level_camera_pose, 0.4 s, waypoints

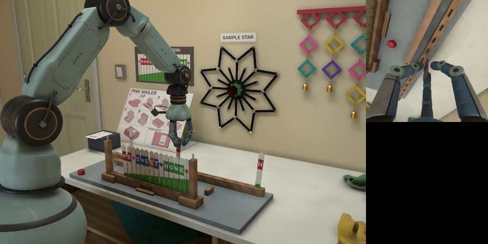R -20 373 1200, 0 100 0, 57 0 82, 18, tips 0 -17 147, 15 9 147, -15 9 147. Base. Camera 522, 0 24 97, 100 2 0
R495593550500600500557500582018t500500500i500500500m500500500 B500500500

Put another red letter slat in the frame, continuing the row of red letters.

R495593550500600500557500582000t500510500i493495500m508495500
